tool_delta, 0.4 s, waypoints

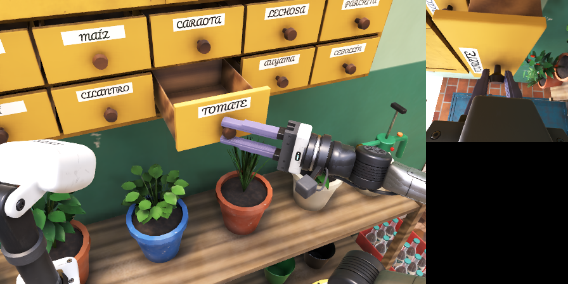R 34 366 497, -94 -2 35, -3 100 -2, 25. Camera 1662, 1 62 79, 100 -2 0

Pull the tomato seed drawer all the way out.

R493500493500500500475
